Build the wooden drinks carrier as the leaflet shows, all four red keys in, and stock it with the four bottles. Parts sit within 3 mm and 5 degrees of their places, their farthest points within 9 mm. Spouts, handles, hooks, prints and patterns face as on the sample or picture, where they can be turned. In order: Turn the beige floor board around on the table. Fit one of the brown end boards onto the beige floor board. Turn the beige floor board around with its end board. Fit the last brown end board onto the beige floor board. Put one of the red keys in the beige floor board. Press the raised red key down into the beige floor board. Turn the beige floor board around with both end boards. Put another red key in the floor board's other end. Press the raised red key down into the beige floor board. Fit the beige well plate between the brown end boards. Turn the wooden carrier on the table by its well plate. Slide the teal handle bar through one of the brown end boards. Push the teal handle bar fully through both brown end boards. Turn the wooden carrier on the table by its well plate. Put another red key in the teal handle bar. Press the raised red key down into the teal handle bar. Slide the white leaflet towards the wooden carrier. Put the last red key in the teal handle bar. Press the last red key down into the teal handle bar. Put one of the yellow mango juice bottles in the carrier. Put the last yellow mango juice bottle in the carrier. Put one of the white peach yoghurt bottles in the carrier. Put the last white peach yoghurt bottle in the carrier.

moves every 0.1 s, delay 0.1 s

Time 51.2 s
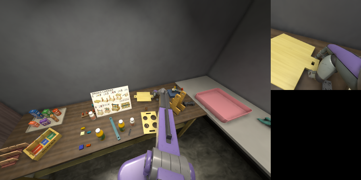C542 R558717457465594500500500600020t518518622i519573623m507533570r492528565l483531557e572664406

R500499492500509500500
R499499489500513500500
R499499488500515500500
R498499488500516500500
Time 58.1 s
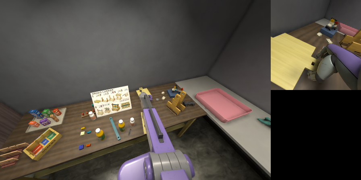C542 R540717443488594532594500534025t518514622i518576623m507533570r492528566l483531557e523663391

Rt497499500i497504500m500502509r499502507l499501509
R501496498t498498500i498503500m500502508r499502506l500500505
R502488496m500502507r500502504
R503481493t499499500m500501506r500501503l500501502
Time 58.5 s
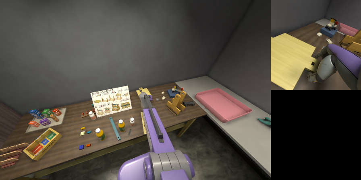C542 R540717443488594532594500534034t516510622i516584623m507535581r491530574l482531565e523663390

R503476491r500501503l500501502
R503477492l500501505
R503480493
R502486495m500501500l500501503
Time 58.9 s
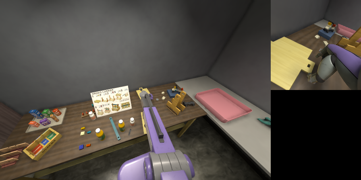C542 R541709440488594532594500534037t515509622i515586623m507536587r491532577l482532567e524656387

hold
hold
hold
hold
hold
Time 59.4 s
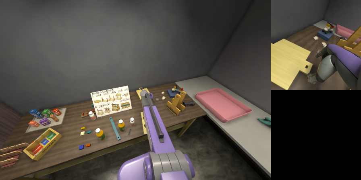C542 R542706439488594532594500534037t515509622i515586623m507537587r491532578l482532570e525653386

Rl500500501
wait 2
R507494494502504500500t500497500i500503500
R515489488503509499500t500493500i500507499
R522484481505514498500
R526481478506517498500
